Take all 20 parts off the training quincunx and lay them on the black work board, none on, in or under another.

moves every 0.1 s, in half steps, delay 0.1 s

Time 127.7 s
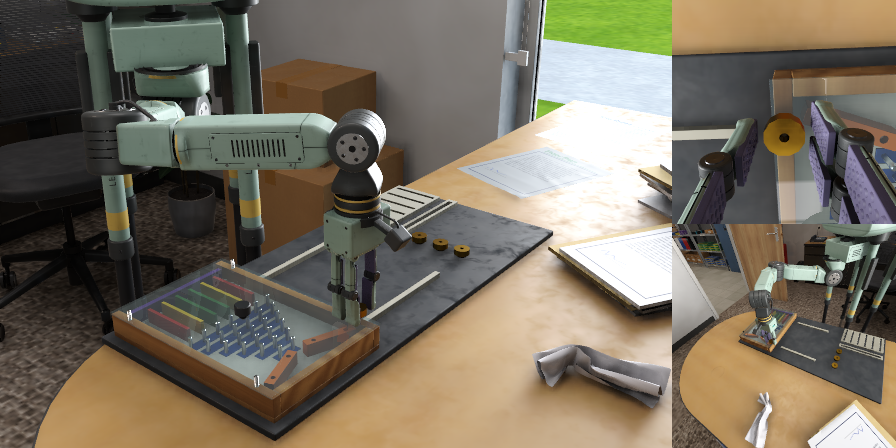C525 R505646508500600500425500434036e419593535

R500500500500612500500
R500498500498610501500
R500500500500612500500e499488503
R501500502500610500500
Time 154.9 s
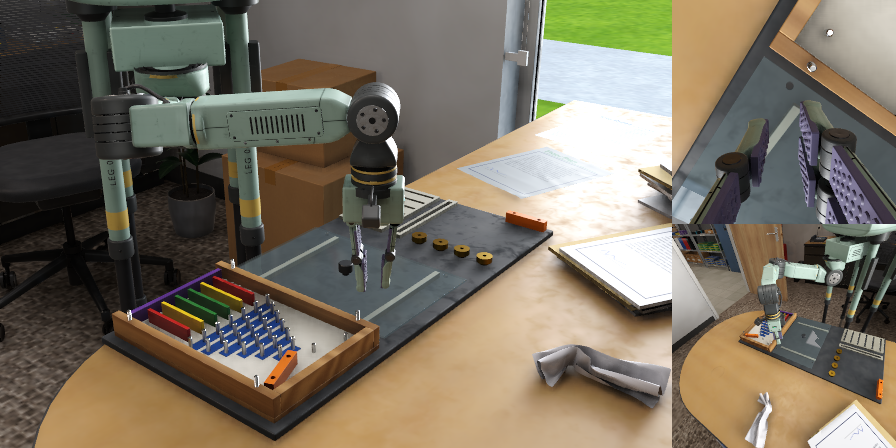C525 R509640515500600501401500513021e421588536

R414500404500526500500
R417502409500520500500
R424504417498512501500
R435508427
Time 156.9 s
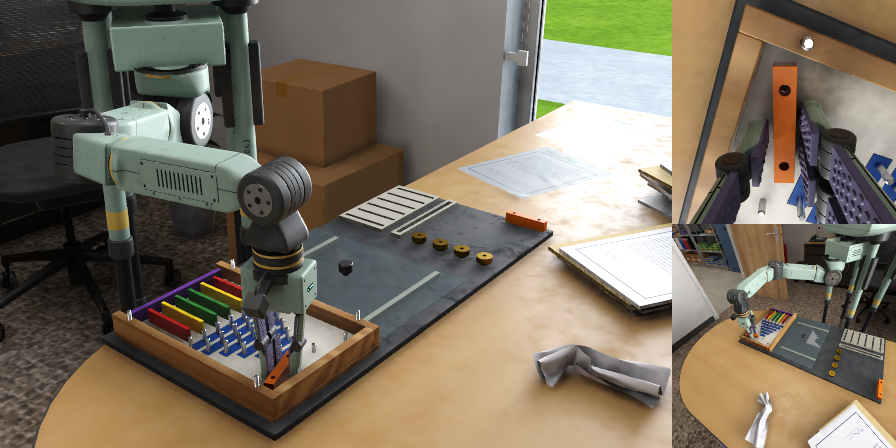C525 R479653481500600500406500534021e407596536

R500498500500500500486
hold
R500500500
hold
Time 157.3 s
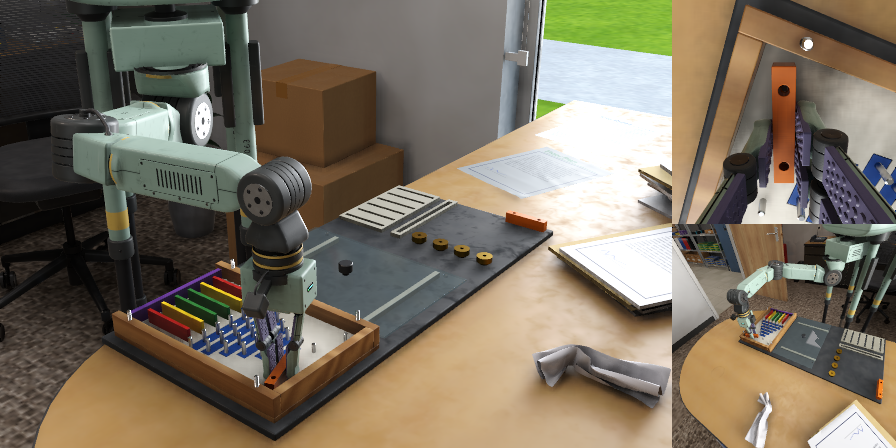C525 R479653481500600500406500534014e407596536

hold
hold
hold
hold
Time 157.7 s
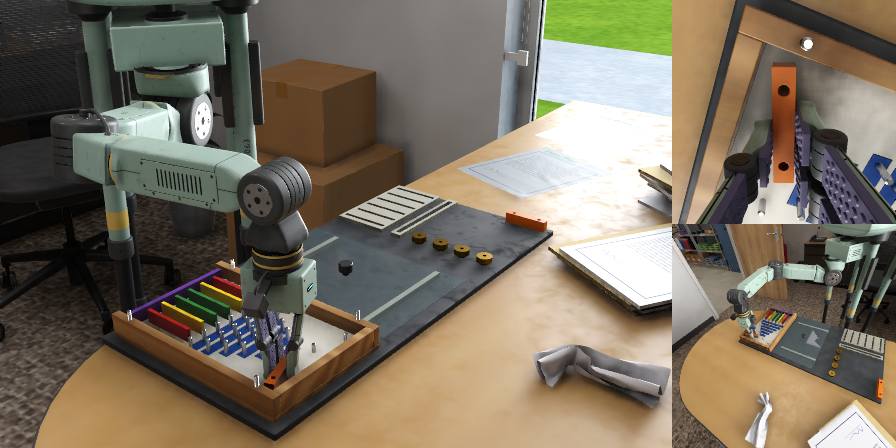C525 R479653481500600500406500534013e407596536

R500500500
R500492500
R500484500
R500470500
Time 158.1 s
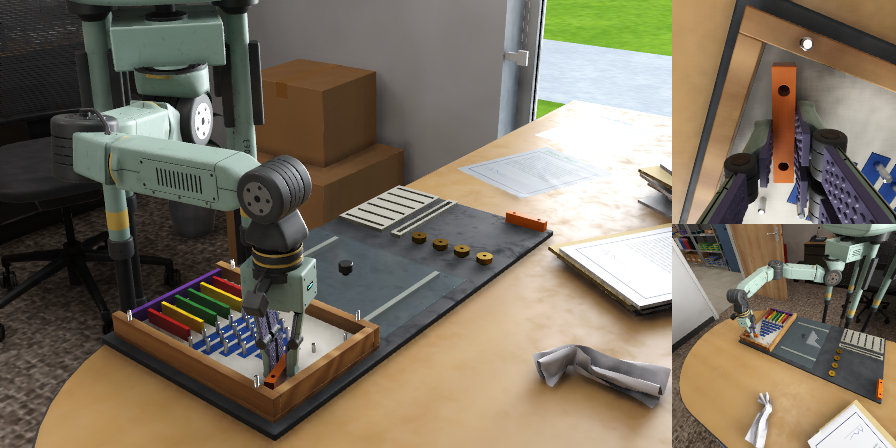C525 R479652481500600500406500534013e407595536

R500458500
R500446500
R500446500
R502466499
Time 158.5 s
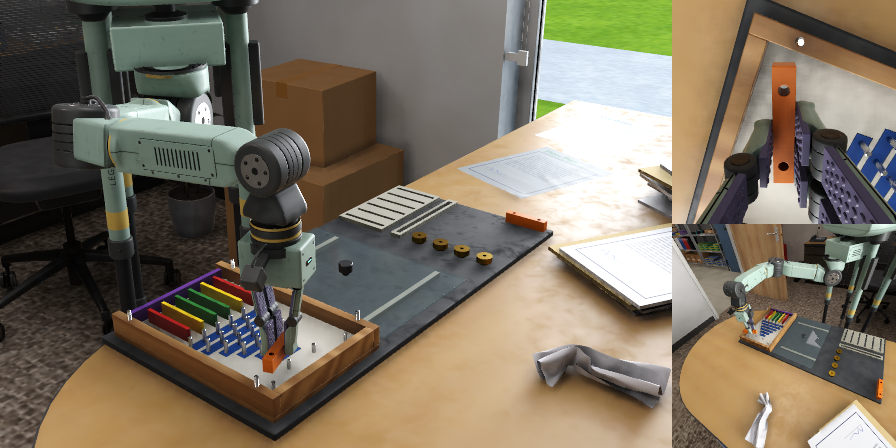C525 R479642481500600500406500535013e408591537

hold
R500500500
hold
R502498503
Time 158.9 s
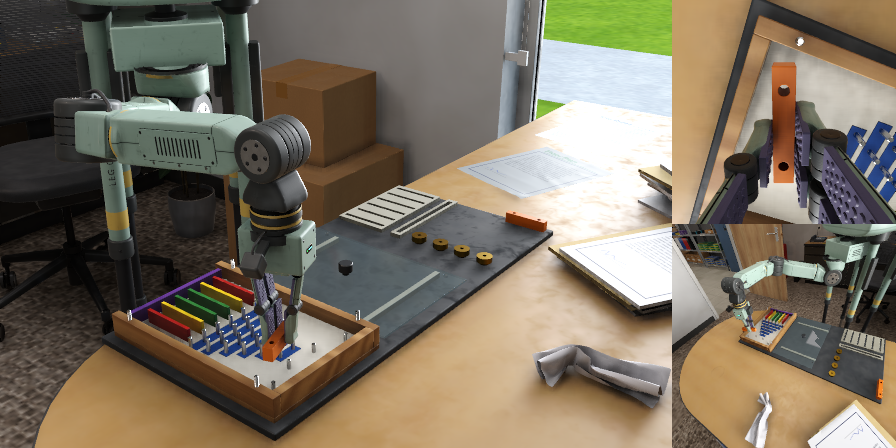C525 R479639481500600500406500534013e409589537

R514494520500498500500
R528490544500494500500
R546490571500486500500e499494503
R557494590500480500500e504498500
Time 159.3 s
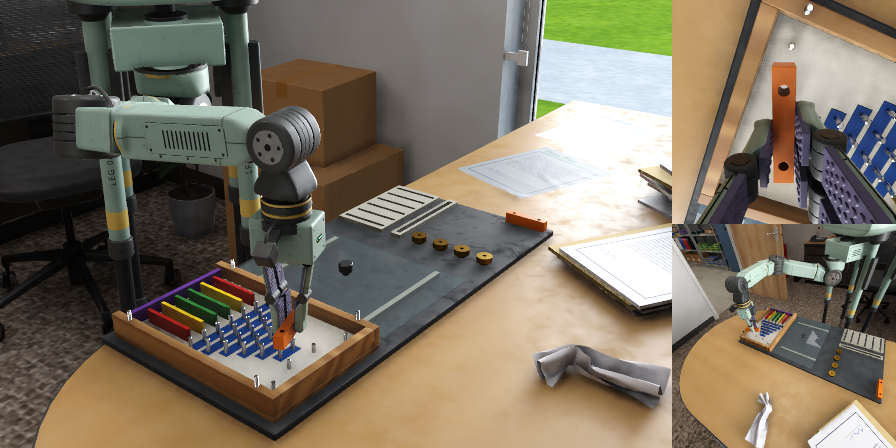C525 R483638488500600499405500531013e408588537

R565498601503474501500
R569500608503470501500
R568500606502470499500
R567500604502470499500
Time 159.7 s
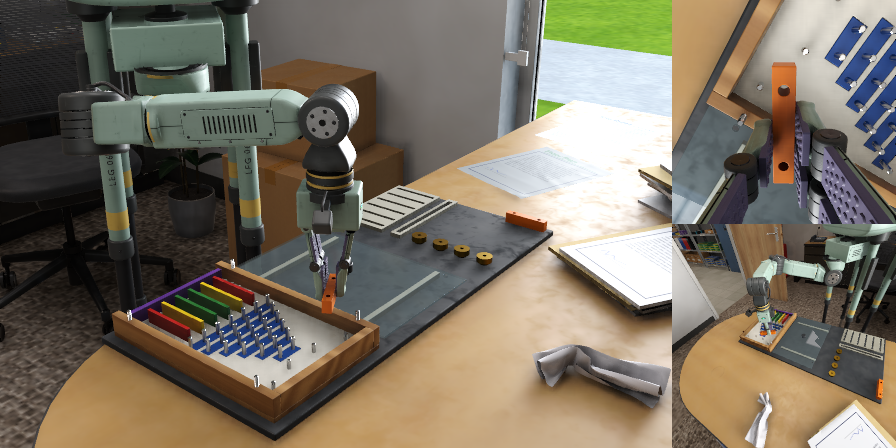C525 R497638510500600499401500512013e411587537

R569500608502468499500
R570500610502468499500
R569500608502468499500
R567500604500468500500
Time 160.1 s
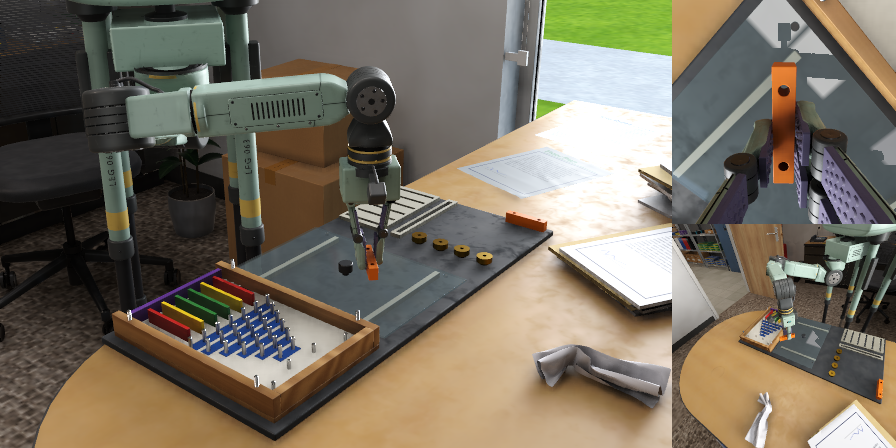C525 R512638534500600500401500488013e420586537

R569500608500466500500
R570500610500468500500
R569500608502468499500
R567500607502468499500e588506516
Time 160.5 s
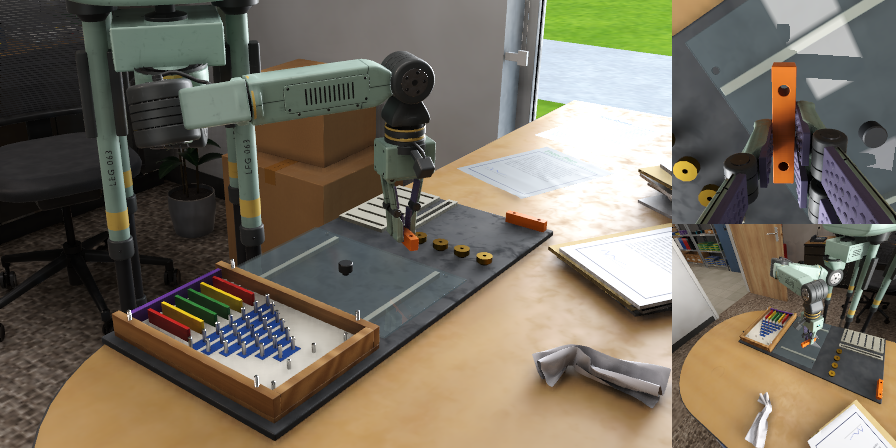C525 R527638557500600499407500464013e436584538

R566500605502470499500
R567500604502470499500
R568500606500468500500
R568500606500468500500
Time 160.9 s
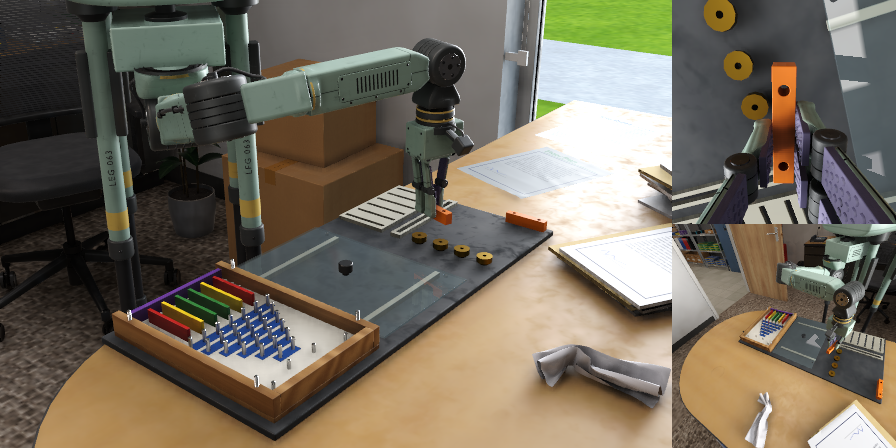C525 R541638581500600500418500443013e456585543

R568498606501470497500
R568500606501472497500
R567502604499480498500
R566508603502488499500
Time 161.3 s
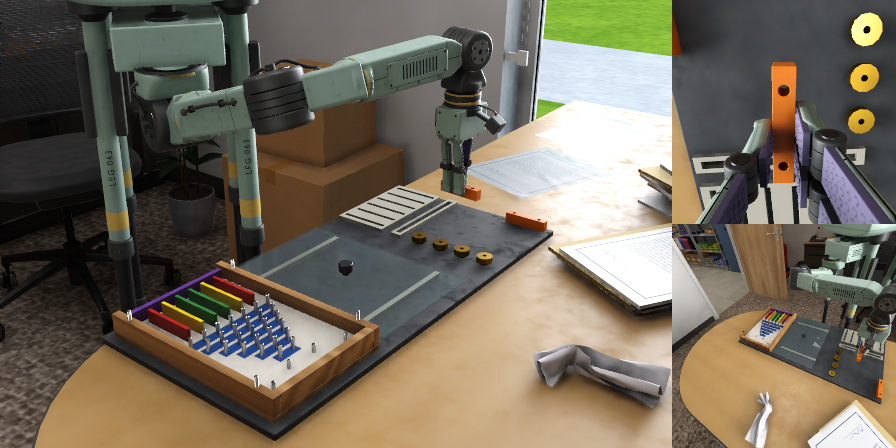C525 R555638604499600500432499427013e477585555

R561530597502492499500
R549556576
R531572545
R512574516
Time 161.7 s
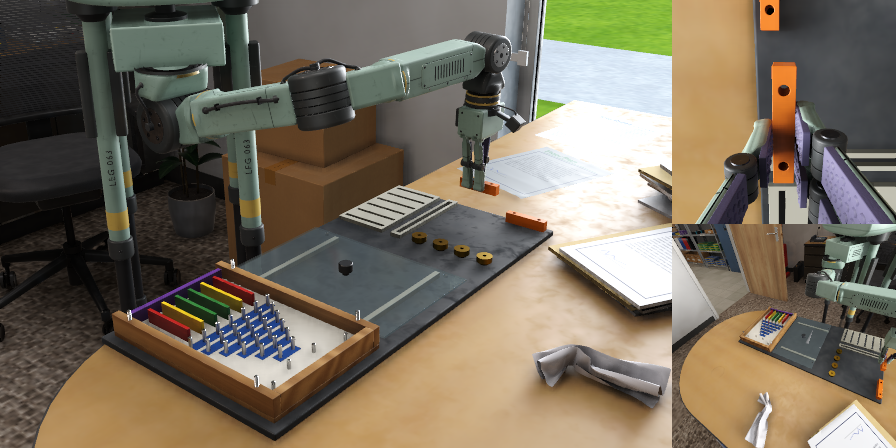C525 R567646623499600500436499423013e493588570

R502558499
R501538497
R499518498
hold
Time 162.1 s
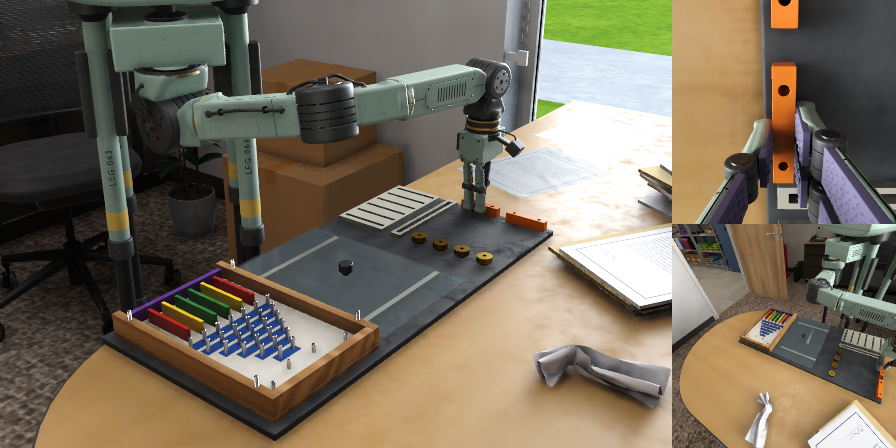C525 R568657624500600500435500424013e495594571

hold
hold
R500502500500500500514
R500502500500500500508
hold
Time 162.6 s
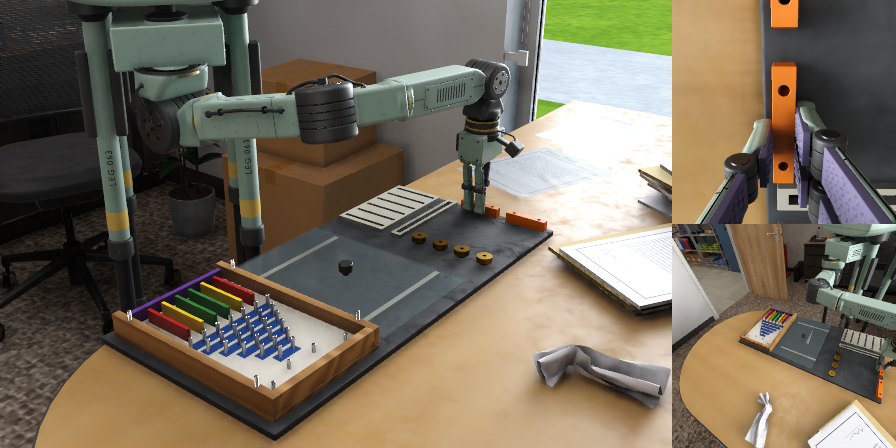C525 R568657624500600500435500424015e495594570

hold
R499484498
R499456498
R490432483500504500500
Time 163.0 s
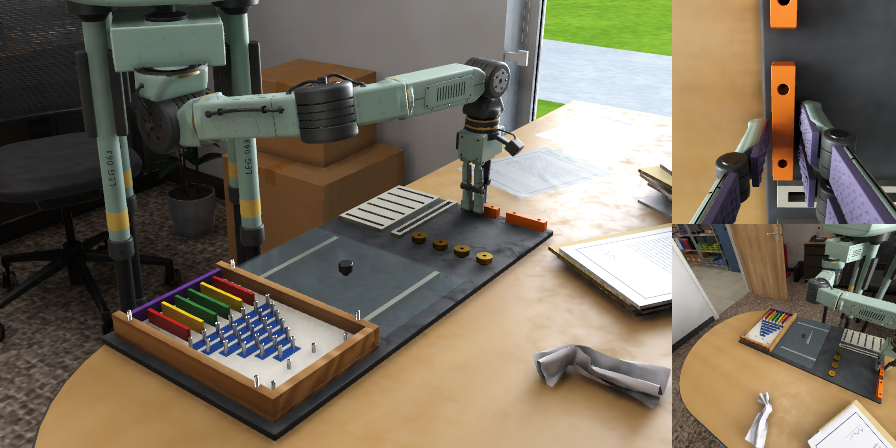C525 R568655624500600500435500424021e494594570

R471420459500508500500e465464472
R450434430500518500500e441470446
R434466406500530500500
R426488392501540502500
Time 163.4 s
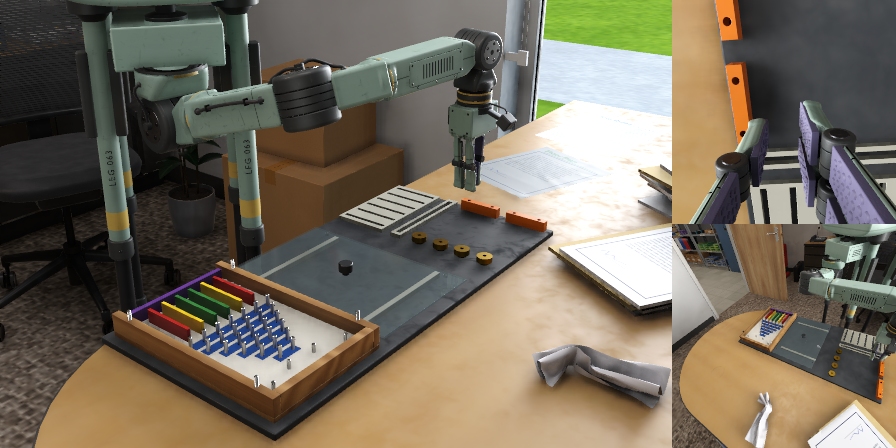C525 R560640613501600500428501431021e487587564

R422498390499544503500
R421500388499546503500
R422502390501546502500
R422502390501546502500
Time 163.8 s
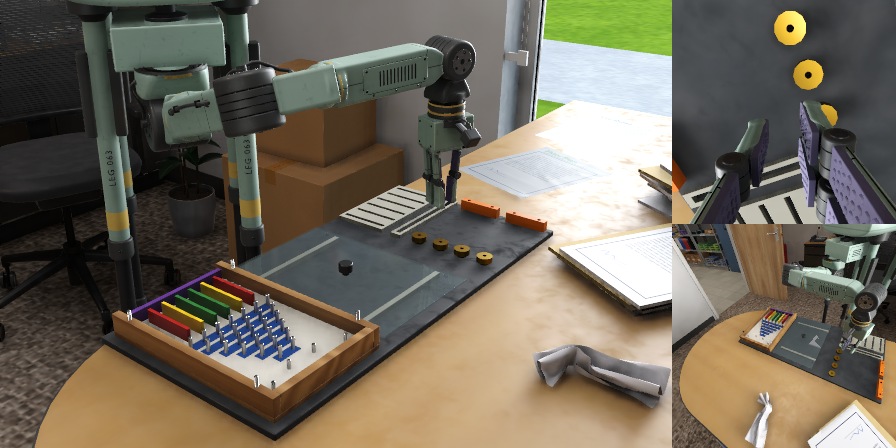C525 R544639589501600500410501457021e466584549

R421502388499548503500
R421500388499546503500e397500470
R422500390500546500500
R423500392500546500500
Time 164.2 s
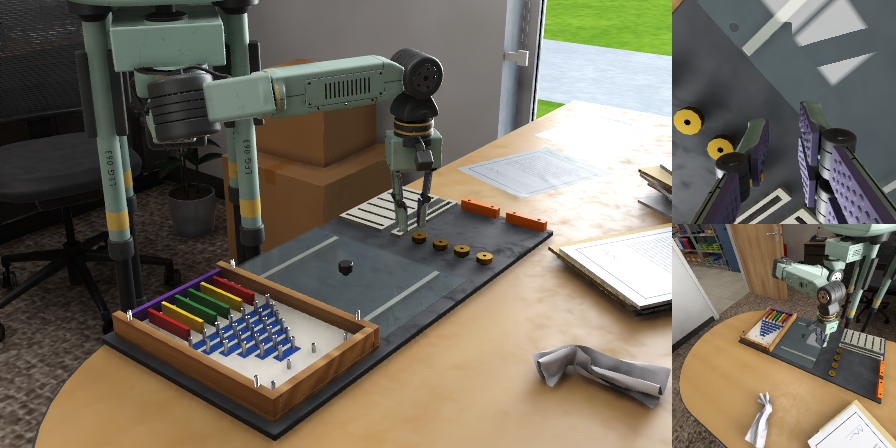C525 R528639565501600500400501490021e443583540

R422500390499546503500
R424500393499544503500
R423502392500546500500
R423500392500546500500
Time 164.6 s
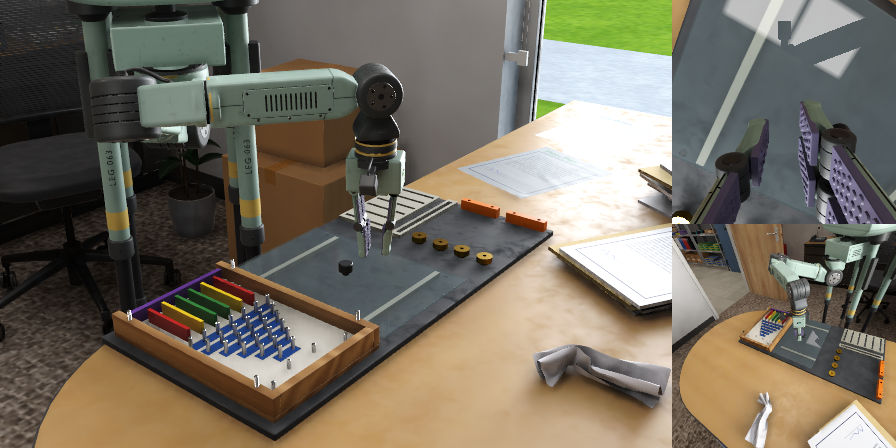C525 R511640541500600500403500525021e423582538

R425500391499544503500
R426500392499542503500
R423500392498538501500e453508506
R427502397498528501500e461514504
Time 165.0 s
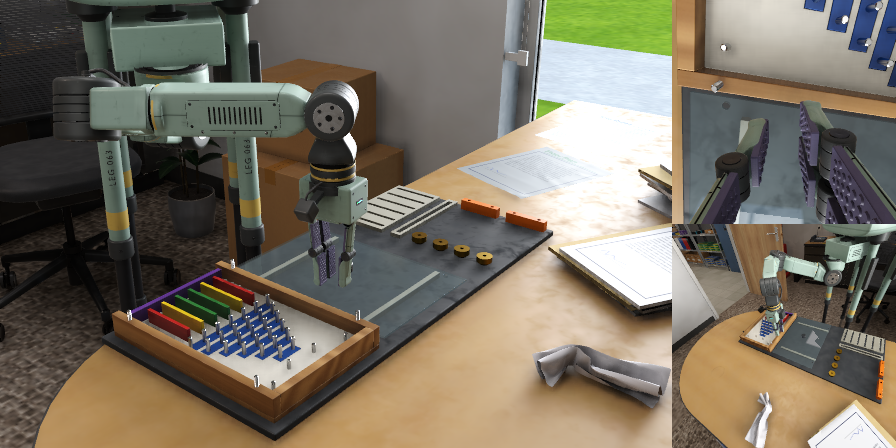C525 R495639517500600501417500555021e409582539

R431504401498518501500
R443510417498510501500
R457516437
R473516462
